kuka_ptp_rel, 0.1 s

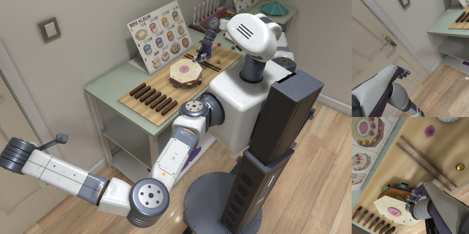R joints 86 51 -91 81 120 -78 100, 564 -186 90, -24 91 -34, 10 -33 -94, 0, tips 14 42 123, 24 53 125, 5 53 125, -10 43 56, -22 42 51. L joints 84 124 -68 86 114 -78 -37, 229 703 223, 0 0 -100, -100 0 0, 96, tips 15 12 123, 21 -106 124, 4 -106 125, -13 -107 122, -28 -104 102. Torso joints 575. Base. Camera -374 631 925, 55 -41 -72, -58 -81 1

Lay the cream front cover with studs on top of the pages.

R: GRIP(0.1)
R: SET_thumb({thumb_x -1.1, thumb_y -2.3, thumb_z 0.1})
R: SET_index({index_x 0.3, index_y 2.1, index_z -0.9})
R: SET_middle({middle_x 0.2, middle_y 3.2, middle_z 0.2})
